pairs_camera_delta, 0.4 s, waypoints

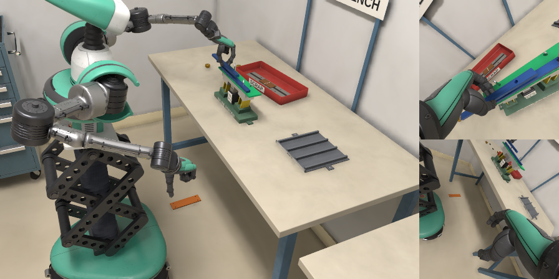R -100 145 1231, -2 81 58, 44 -51 74, 66, tips 15 6 124, 24 87 126, 6 87 126, -10 40 66, -21 39 60. L 70 -336 1701, -3 80 59, -91 22 -35, 13, tips 15 -30 124, 24 -58 125, 7 -58 125, -10 -43 56, -22 -42 51. Base. Camera 1750, 2 -81 -58

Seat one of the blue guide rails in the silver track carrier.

R: position x=+0 y=+0 z=+0 grip=+1 thumb thumb_x=+0 thumb_y=-1 thumb_z=+0 index index_x=+0 index_y=+0 index_z=+0 middle middle_x=+0 middle_y=+0 middle_z=+0 ring ring_x=+0 ring_y=+0 ring_z=-1 little little_x=+0 little_y=+0 little_z=+0 | L: position x=+0 y=+6 z=+2 rotation rx=+0.1 ry=-0.2 rz=+0.1 grip=-12 thumb thumb_x=+2 thumb_y=-17 thumb_z=-5 index index_x=-2 index_y=+8 index_z=-3 middle middle_x=-1 middle_y=+9 middle_z=-3 ring ring_x=+0 ring_y=+0 ring_z=+0 little little_x=+0 little_y=+0 little_z=+0 | base forward=+1 left=+0 turn_left=+0.0
